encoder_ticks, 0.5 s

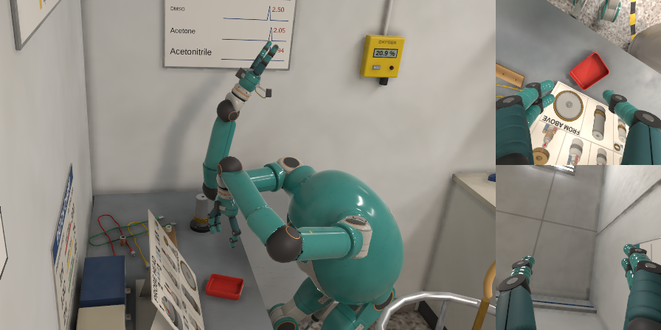R joints 120 12 5 98 -3 26 53, 273 -90 1555, -54 4 84, -33 -93 -17, 126, tips 0 -75 146, 12 74 147, -12 74 147. L joints 130 55 -62 104 -69 104 -169, 444 62 1007, 1 -3 -100, -30 95 -3, 72, tips 0 45 145, 12 -44 147, -12 -44 147. Torso joints 348. Base. Camera 897 1322 1872, -34 -84 -42, -94 34 8
3408,2179,2101,3159,2016,2343,2656,126,0,-75,146,12,74,147,-12,74,147,3524,2669,1340,3232,1263,3232,124,72,0,45,145,12,-44,147,-12,-44,147,348,0,0,2048

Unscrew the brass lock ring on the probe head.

3409,2179,2101,3159,2016,2343,2656,126,0,-75,146,12,74,147,-12,74,147,3524,2670,1340,3233,1263,3232,125,72,0,45,145,12,-44,147,-12,-44,147,348,8,-68,1862
